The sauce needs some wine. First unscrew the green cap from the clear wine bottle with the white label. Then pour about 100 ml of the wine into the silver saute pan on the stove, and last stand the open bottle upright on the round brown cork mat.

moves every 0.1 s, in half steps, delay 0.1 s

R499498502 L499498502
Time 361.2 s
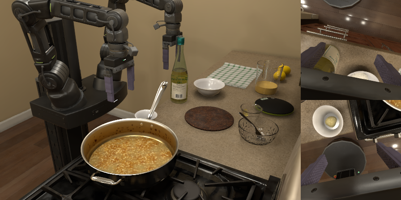C526 R468606478500600500446500416110e387530502 L521606562500600500554500584110e456527615

R500498506498500499500 L499496502498506499500
R504500511498502496500 L502492501497516497493
R509500521495502493500 L507482504495532496500
R514500530493502489500 L512472505492550494493
R522500542492504485500 L515466504491564489500
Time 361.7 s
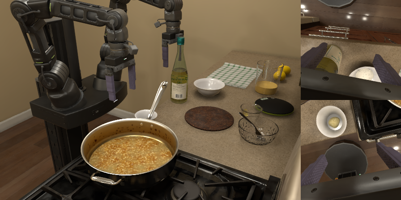C526 R469606481504600497445500416110e386530503 L522603562503600497569500573099e458528619

R528498553490504481500 L517464504490574487494
R533498560487502478500 L520462504490578484500e537532565
R537500568485502474500 L519460503493578481494e515520544
R542498575485500471500 L517458504495576478500e501512530
R542498575485498471500 L519458503495576478493e493506523
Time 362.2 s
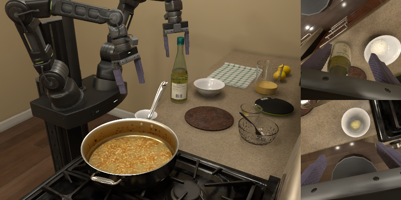C526 R479606497524596485443501418110e379530505 L528593563511598484599491509084e468535638

R542498575485496471500 L519460503495576475500e496508523
R544498574485496471500 L519460503498576472494e496510523
R544498574485494471500 L519460503499574470500e498510521
R544498574485492471500 L517460501500574469495e499510520
R544496572485492471500 L517460501502574467500e497508519
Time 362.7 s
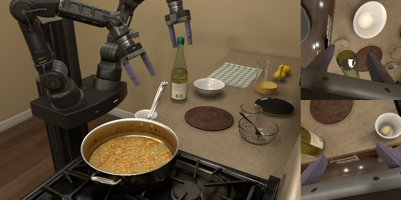C526 R492606518549583473447503415110e381529507 L534581563519594470575466443067e467538644

R546498570483490470500 L519458503504572464500e500510518
R547498566483488470500 L519458503504572461500e499508517
R546498563485488471500 L520458501505570460500
R543500555486488473500 L519458503506568458500e501508514
R541502545487490476500 L517458501508568457500e501510514
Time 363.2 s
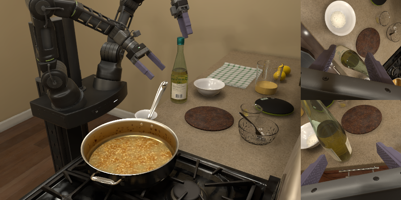C526 R506606538574559467458502409110e396527514 L540569564528586457498456410066e466541650

R534500531488490480500 L517460501508562457500
R530502520491490482500 L514464502508556460500
R522504508495494488500 L510472501507542470500
R513502500496496492500 L506482500504526480500
R505500497 L501490498503514487500
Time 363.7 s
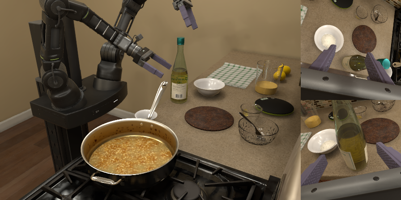C526 R514607544583546469465500406110e405528518 L544560565533579448446471421066e469545654

R501500496
hold
L497498497500500500500
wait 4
R494498498 L494496498
R494496498498500499500
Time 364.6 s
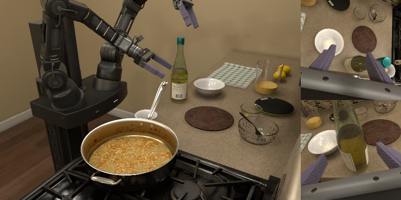C526 R515607543583546469465500406110e405528518 L544560565533579448444473422066e469545654

hold
R497498500500500500500
R498500499
R501500498
R512506492
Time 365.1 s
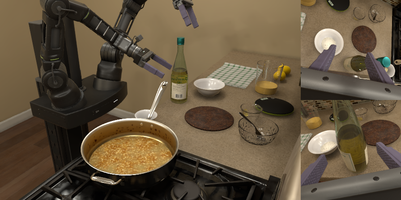C526 R515607543584545469465500406110e405528518 L544560565533579448444473422066e469545654

R527514486
R542522481
R555526478
R559530474
R555528476
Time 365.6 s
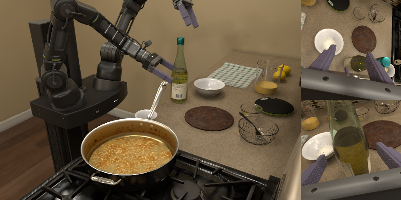C526 R528614538583545469465500406110e416532519 L544560565533579448444473422066e469545654

R542520481
R526512488
R511506493
hold
hold
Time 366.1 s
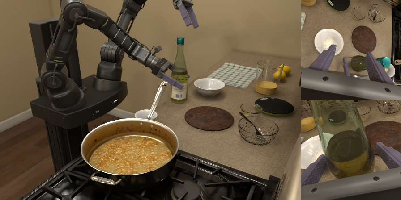C526 R535617535583545469465500406110e422534520 L544560565533579448444473422066e469545654

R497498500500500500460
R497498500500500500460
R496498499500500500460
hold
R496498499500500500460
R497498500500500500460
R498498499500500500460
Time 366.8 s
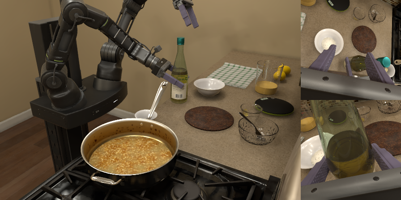C526 R535617535583546469465500406079e422534519 L544560565533579448444473422066e469545654

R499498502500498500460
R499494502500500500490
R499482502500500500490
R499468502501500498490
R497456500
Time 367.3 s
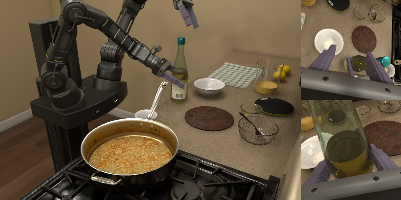C526 R535616535583546469465500406077e421534519 L544560565533579448444473422066e469545654

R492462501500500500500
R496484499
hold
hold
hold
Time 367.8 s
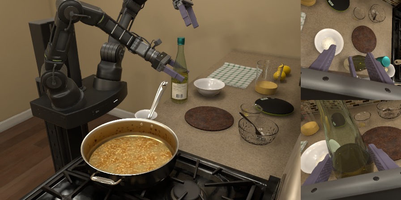C526 R535610535583546469465500406078e418532518 L544560565533579448444473422066e469545654

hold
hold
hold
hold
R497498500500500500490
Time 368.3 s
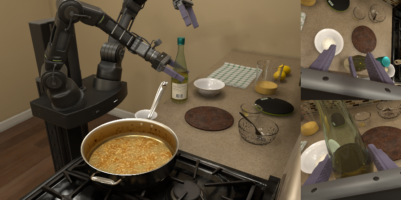C526 R535610535583546469465500406077e418532518 L544560565533579448444473422066e469545654

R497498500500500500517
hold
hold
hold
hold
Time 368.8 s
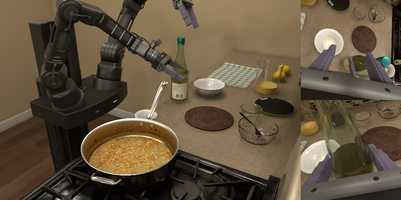C526 R535610535583546469465500406077e418532518 L544560565533579448444473422066e469545654

hold
hold
hold
R497506497
R497520497
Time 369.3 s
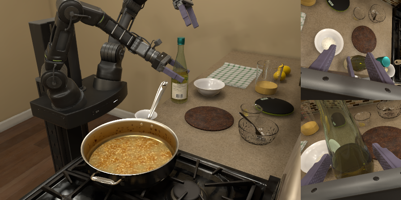C526 R535611535583546469465500406094e419533518 L544560565533579448444473422066e469545654

R496528499
R497528500
R496522499
hold
hold
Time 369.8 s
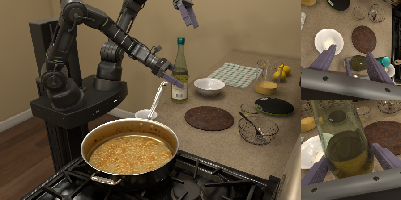C526 R535617535583546469465500406094e422534519 L544560565533579448444473422066e469545654

hold
R498498499500500500460
R498498499500500500460
R497498500500500500460
R496498499500500500460
R496498499500500497460
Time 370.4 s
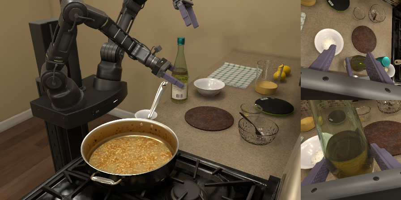C526 R535617535583546469465500406078e422534519 L544560565533579448444473422066e469545654

R497498500498500499490
R498498499500500500490
R498498499501500498490
R497490500
R497478500
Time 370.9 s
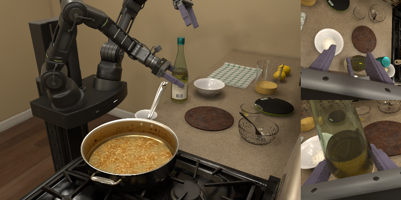C526 R535617535583546469465500406077e422534519 L544560565533579448444473422066e469545654

R497464500
R497454500
R494460500
hold
hold
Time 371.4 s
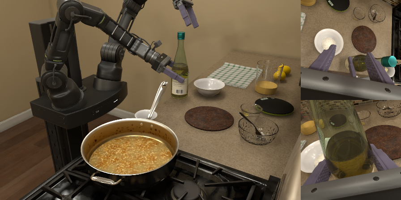C526 R535610535583546469465500406077e418532518 L544560565533579448444473422066e469545654

hold
hold
R504492495496500499500 L492498494
R513490490491500495500 L490498487
R527488481485500490500 L490498478
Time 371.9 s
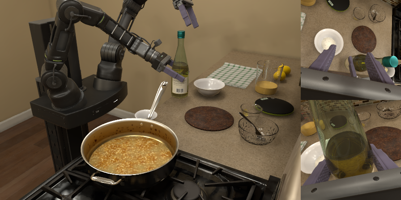C526 R535610534584545468465499406077e419533518 L544560564533579448444473422066e469544654

R536488473480500486500 L486498470
R543488468476498485500e540518518 L485498461
R547486466473498482500 L484502457
R548486465473500482500 L488508458
R548488465473502482500 L494514461
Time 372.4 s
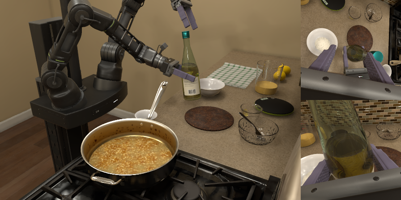C526 R547608527589526462465485408077e429537522 L541560555533579448444473422066e469541649

R548488465473500482500 L497516463
R547490466473500482500 L500520469
R543490468475500484500 L502522476
R536490473478500486500 L504522480e503496487
R524490478484502491500 L504520480e504496485
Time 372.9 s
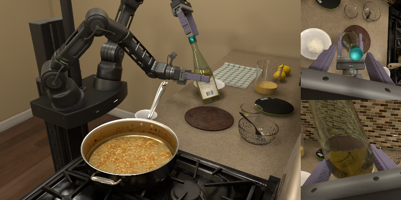C526 R562607518591500458461468414077e443548525 L542566546533579448444473422066e468538643

R514492486490500494500 L506522481
R505490491 L504522485
L504518485
L503512490
L501508496
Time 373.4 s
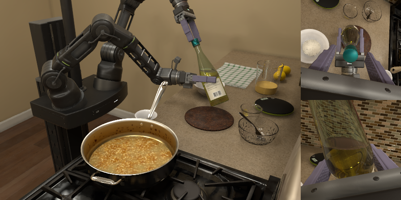C526 R566607515591493459459463417077e447552526 L545573541533579448444473422066e468535639

L498504496
hold
L494498500
hold
L496498502500500500460
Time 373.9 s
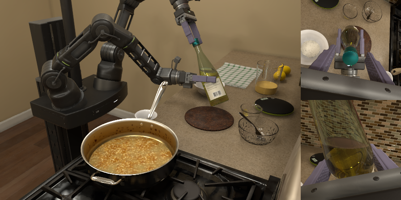C526 R566607515591493459459463417077e447552526 L545574540533579448444473422066e468535638

L496498499500500500460
L496498499500500500460
hold
L494498500500500500460
L494498500500500500460
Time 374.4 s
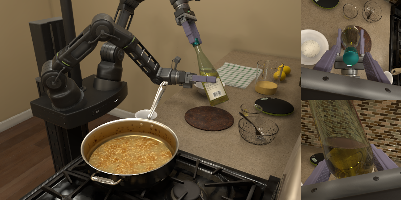C526 R566607515591493459459463417077e447552526 L545574540533579448444472422048e468535638

L496498502500500500460
L497498500500500500465
hold
hold
L494498500500498500500
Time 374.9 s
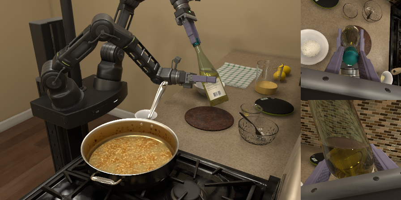C526 R566607515591493458459463417077e447552526 L545574540533579448444472422032e468535638

L494498500495488506500
L494498500489474517500
L496496499481456529500
R496492499500504497500 L496496499475440539500
L494498500471428546500
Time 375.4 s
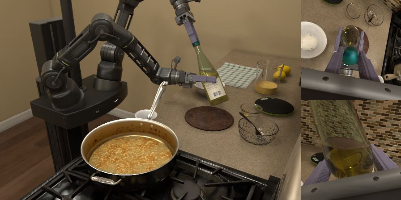C526 R566607515591493460460462416077e446552525 L545574540533579448463460416032e467535638

R497494500 L494498500469420552500
L494498500466418555500
L494496500466418555500
L494496500468418554500
L493496499468418554500
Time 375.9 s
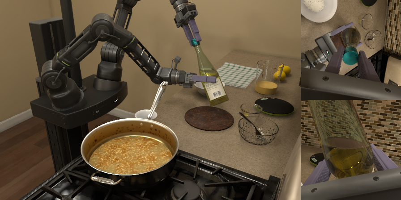C526 R566607515591493458459463417077e446552526 L545574540533579448557439445032e464533636

L493496499465418554500
L494496500465420554500
L494496500466420555500
L494496500466418555500
L493496499465418554500
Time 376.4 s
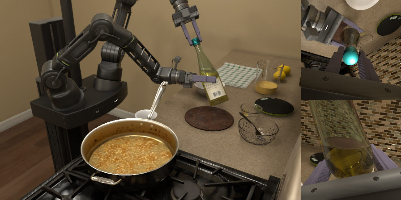C526 R566607515591494458459463417077e446552526 L545574541533579448594471517032e463533635

L494496500463418556500
L494494500463420556500
L496494499465420554500
L494494498465420554500
L496496499465418554500
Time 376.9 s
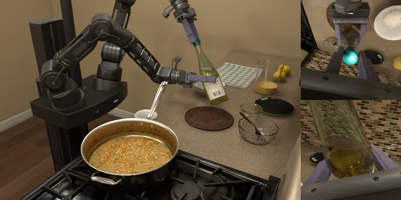C526 R566607515590494458459463417077e446552526 L545573541533579449544535583032e462532634

L494496500463418553500
L494494500463418553500
L496494499463418553500
L496494499463420553500
L497496500463418553500
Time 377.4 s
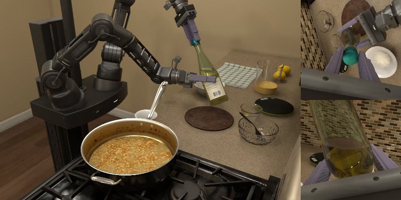C526 R566607515590493458459463417077e446552526 L545573541533579449461561569032e462532634

L497496500463418553500
L497494500463418553500
L494496500466420552500
L494498500470426548500
L496498502476438540500
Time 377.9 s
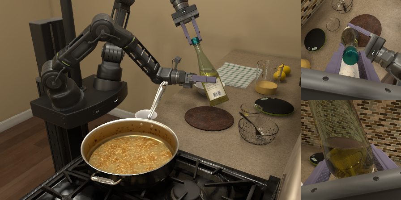C526 R566607515591493458459463417077e447552526 L545573541533579448406530487032e461532634

L495494503485464524500
L493492505e505504507
L492490504500498500500e505504510
L492488504e502500504
L492488506
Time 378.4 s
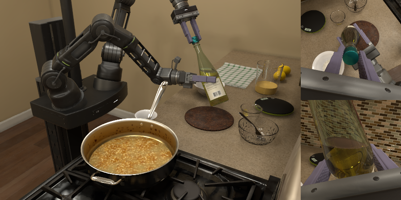C526 R566607515591492458459463417077e447552526 L544571542533579448408514463032e462532636

L492490506
L493490505
L493488505
L493490505
L493494502
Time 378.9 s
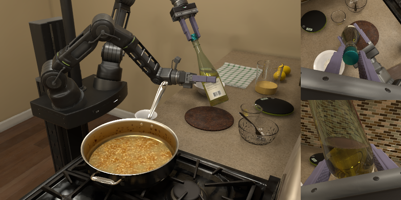C526 R566607515591492458459463417077e447552526 L543569543533579448408514463032e461533637

hold
hold
L497496513502500501500
R496492499 L500496531506500505500
R491482492499502502500 L505508549512500508500
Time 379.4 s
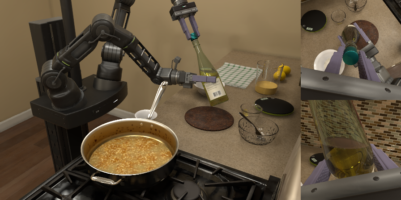C526 R566607515591492458459463417077e447552526 L543568545533579449408514463032e461533637

R481472482499504502500 L512524563519500511500
R469456469499508504500 L518548575524500515500
R458444457496512507500 L521568578525500516500
R446428443495514512500 L522580573527500515500
R433424430496518515500 L521586568527500515500
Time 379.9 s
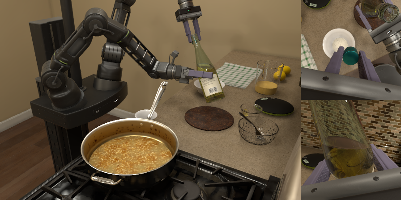C526 R559597507588497452455459421077e435542522 L549581565521592466406509466032e463531631

R425422418494520513500e417450477 L519592561525500514500
R421430414494520513500e417460477 L519596552522500514500
R417438412496520515500 L517600545521500512500
R416446408494520516500 L513602540518500510500
R413454405494520516500 L510604535516498509500
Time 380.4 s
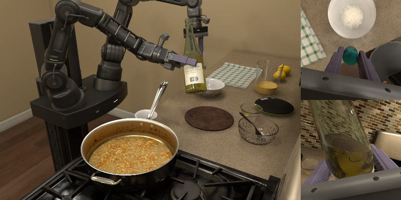C526 R538580485577508436449448432077e411531514 L555609580507599488405503467032e471532615

R411462404494522516500 L506604526515500507500
R410470402494522516500 L504598517512500505500
R408478404493522518500 L502586513507500504500
R406486404493522518500 L499564507504500501500
R406494404494520516500 L497538503503500500523
